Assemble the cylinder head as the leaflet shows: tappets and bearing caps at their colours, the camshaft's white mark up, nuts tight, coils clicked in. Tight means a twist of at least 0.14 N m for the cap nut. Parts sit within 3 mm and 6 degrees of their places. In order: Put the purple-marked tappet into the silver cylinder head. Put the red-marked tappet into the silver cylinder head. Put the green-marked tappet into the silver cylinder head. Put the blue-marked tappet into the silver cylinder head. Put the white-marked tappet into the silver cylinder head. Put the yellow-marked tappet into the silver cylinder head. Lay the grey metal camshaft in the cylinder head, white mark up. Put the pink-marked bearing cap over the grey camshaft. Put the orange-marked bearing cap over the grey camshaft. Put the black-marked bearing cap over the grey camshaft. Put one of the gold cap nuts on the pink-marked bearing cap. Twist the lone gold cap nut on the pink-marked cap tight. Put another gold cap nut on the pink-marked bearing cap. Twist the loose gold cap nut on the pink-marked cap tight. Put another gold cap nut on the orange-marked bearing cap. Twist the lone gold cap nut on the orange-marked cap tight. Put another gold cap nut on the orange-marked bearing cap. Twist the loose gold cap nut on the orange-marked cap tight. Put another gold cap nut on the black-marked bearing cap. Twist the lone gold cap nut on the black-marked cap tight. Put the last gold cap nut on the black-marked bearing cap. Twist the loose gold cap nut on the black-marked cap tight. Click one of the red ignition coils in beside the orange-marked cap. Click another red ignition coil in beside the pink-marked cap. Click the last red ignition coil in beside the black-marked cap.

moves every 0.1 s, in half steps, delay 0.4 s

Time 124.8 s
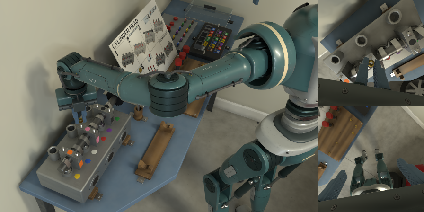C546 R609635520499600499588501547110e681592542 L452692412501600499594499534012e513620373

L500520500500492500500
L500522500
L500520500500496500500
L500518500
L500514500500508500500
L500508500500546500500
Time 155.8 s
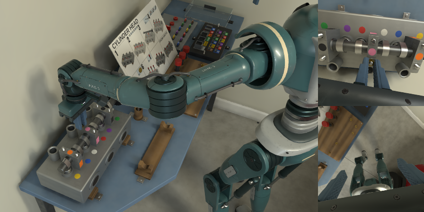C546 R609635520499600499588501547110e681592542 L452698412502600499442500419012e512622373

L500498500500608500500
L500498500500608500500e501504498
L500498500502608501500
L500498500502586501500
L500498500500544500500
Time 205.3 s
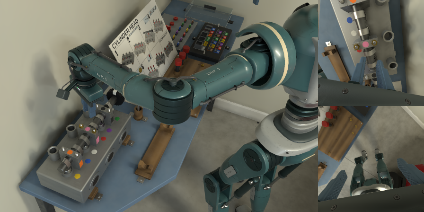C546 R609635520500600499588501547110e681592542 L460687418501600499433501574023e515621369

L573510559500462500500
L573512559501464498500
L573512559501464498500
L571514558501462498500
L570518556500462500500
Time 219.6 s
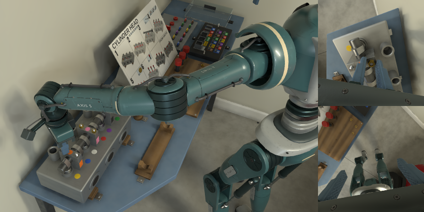C546 R609635520499600500588501547110e681592542 L442697388501600499434502575021e512623373

L500500500500390500500
L500500500500390500500
L499500502500390500500
L500500500500390500500e498504499
L500500500500390500500
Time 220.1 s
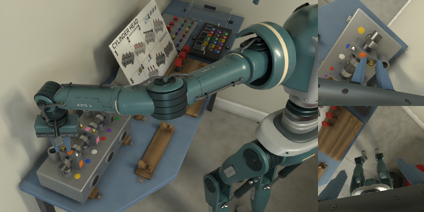C546 R609635520499600500588501547110e681592542 L442697389501600499401501484021e512623373

L500500500500390500500
L500500500500392500500
L500500500500392500500
L500500500500390500500
L500500500500390500500
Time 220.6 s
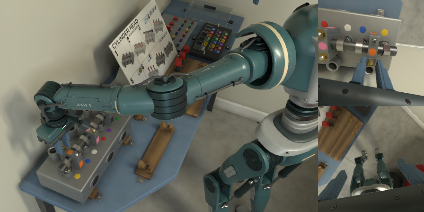C546 R609635520499600500588501547110e681592542 L442697389501600499461500408021e512622373

L500500500500390500500
L500500500500390500500
L500500500500390500500e501504498
L500500500500390500500
L500500500500390500500
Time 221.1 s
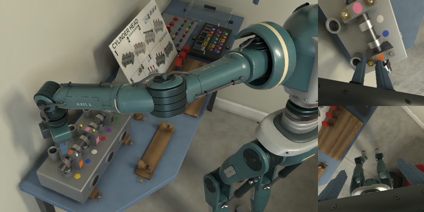C546 R609635520499600500588501547110e681592542 L442697389502600499557498418021e512621374

L500500500500390500500
L500500500500390500500
L500500500498398499500
L500500500500436500500
L500500500500476500500
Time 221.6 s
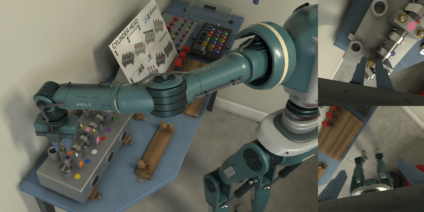C546 R609635520499600499588501547110e681592542 L442698389502600499600498505021e512621374

L500500500
L500500500500500500479
hold
L500500500
hold
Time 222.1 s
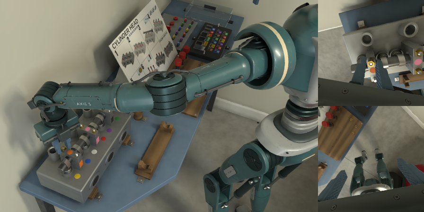C546 R609635520499600500588501547110e681592542 L442697388502600499574499567021e512621374

L500500500500508500500
L500500500500546500500
L500500500500586500500
L500500500500604500500
L500500500500608500500
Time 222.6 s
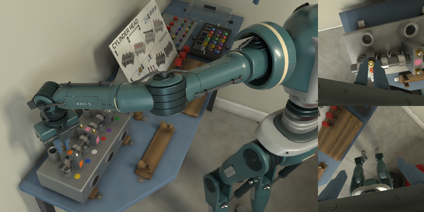C546 R609635520499600500588501547110e681592542 L442697388502600499574499567012e512621374

L500500500500610500500
L502500501500610500500e499510496
L502500501500610500500
L502500501500610500500
L502500501500612500500
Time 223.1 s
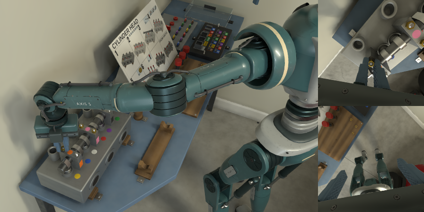C546 R609635520499600500588501547110e681592542 L442698388502600499600498502012e512621374

L502500501501610498500
L502500501501610498500
L502500501501610498500
L502500501501610498500
L502500501500610500500
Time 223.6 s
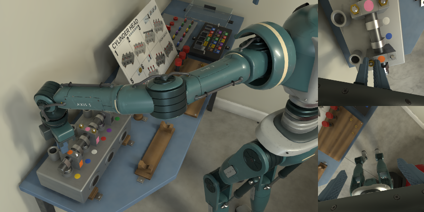C546 R609635520499600500588501547110e681592542 L442698389501600499555498416012e512622373

L502500501500610500500
L503500499501610498500
L503500499501610498500
L503500499500610500500
L503500499500610500500e502508494
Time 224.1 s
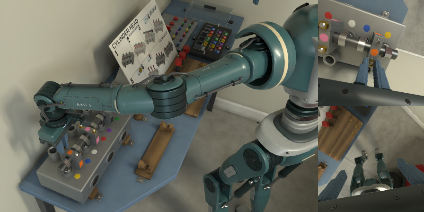C546 R609635520499600500588501547110e681592542 L442698389501600499459500409012e512622373

L501500498501610498500
L501500498501610498500
L501500498500610500500
L501500498500610500500
L501500498500610500500
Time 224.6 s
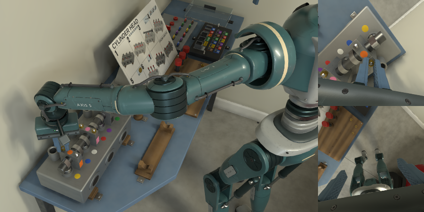C546 R609635520499600500588501547110e681592542 L442698389501600499401501486012e512623373

L501500498500608500500
L500498500500602500500
L500498500500566500500
hold
hold
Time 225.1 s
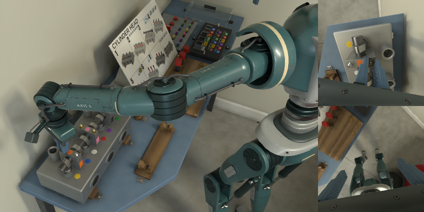C546 R609635520499600499588501547110e681592543 L442698389502600499436502577012e512623373

hold
hold
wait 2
L500496500
hold
hold
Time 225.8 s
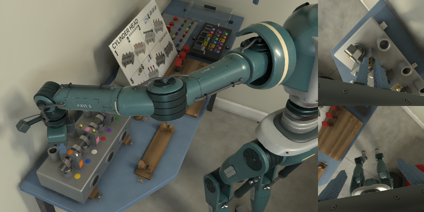C546 R609635520500600500588501547110e681592542 L442698389502600499479501598012e512623373

L500496500500500500510
L500496500500500500509
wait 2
L500502500500476500500
L500502500500434500500
L500500500500402500500
L500500500500392500500e501504498
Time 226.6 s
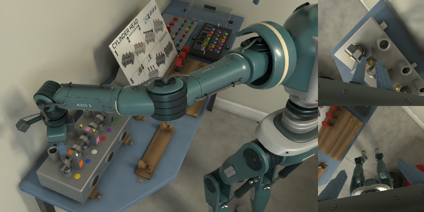C546 R609635520499600500588501547110e681592542 L442697389502600499479501598021e512623373

L500500500500390500500
L500500500500390500500
L501500498498392499500
L500500500498390499500
L500500500500390500500
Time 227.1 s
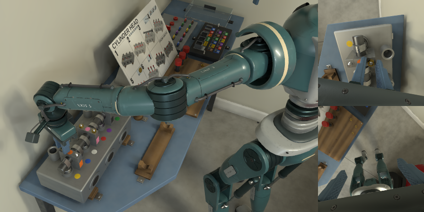C546 R609635520499600499588501547110e681592542 L442697389502600500420502560021e512623373

L500500500500390500500
L500500500500392500500
L499500502500390500500
L500500500500390500500e501502498
L500500500500390500500
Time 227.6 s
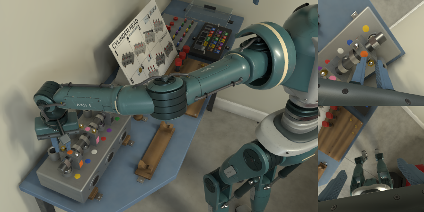C546 R609635520499600500588501547110e681592542 L442697388502600499407501464021e512623373

L500500500500392500500
L500500500500392500500
L500500500500390500500
L500500500500390500500
L500500500500390500500
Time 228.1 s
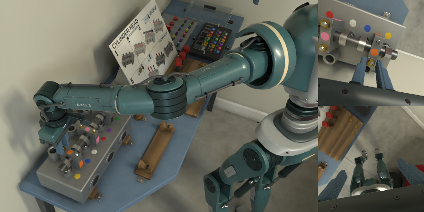C546 R609635520499600500588501547110e681592542 L442697389502600499480500402021e512622373

L500500500500390500500
L500500500500390500500e501504498
L500498500500390500500
L500498500500390500500
L500500500498390499500
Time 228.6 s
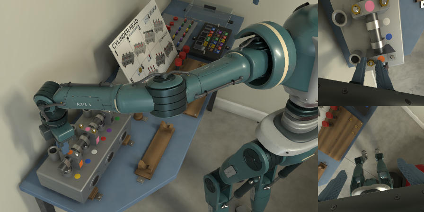C546 R609635520499600500588501547110e681592542 L442697388502600499572498431021e512621374

L499500502500390500500
L502500501500390500500
L501500498500414500500
L500500500500458500500
hold
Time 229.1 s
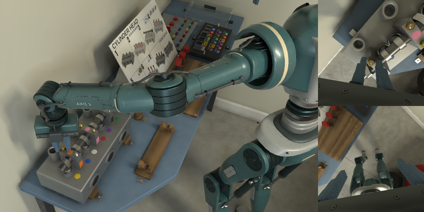C546 R609635520499600500588501547110e681592542 L442697389502600499597498524021e512621374

hold
L500500500500500500479
hold
hold
hold
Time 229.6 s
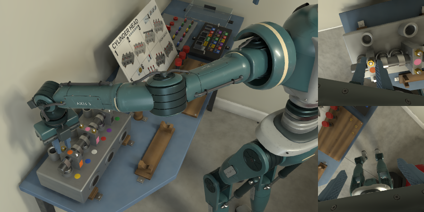C546 R609635520499600500588501547110e681592542 L442697389502600499574499567021e512620374

L500500500500524500500
L500500500500568500500
L500500500500598500500
L500500500500608500500
L500500500500610500500
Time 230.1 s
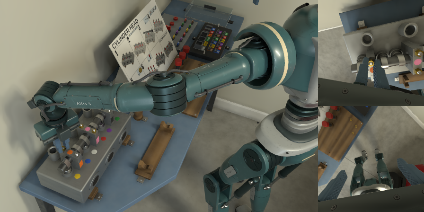C546 R609635520499600500588501547110e681592542 L442697389502600499575499566012e512620374

L500500500500610500500e501508496
L500500500500610500500
L500500500500610500500
L500500500500610500500
L500500500500610500500
